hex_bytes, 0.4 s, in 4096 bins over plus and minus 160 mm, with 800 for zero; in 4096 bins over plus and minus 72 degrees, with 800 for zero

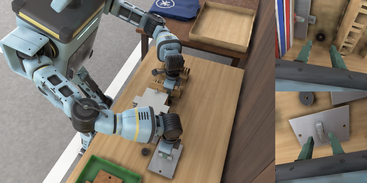R 106 938 449, -1 100 -1, 40 1 91, 39. L 146 911 757, 0 100 0, 40 0 92, 46. Base. Camera 1005, -2 77 64, 100 2 0

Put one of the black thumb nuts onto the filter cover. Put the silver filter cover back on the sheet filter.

800800800800800800A4980B7FA9AF80080080094B800800800
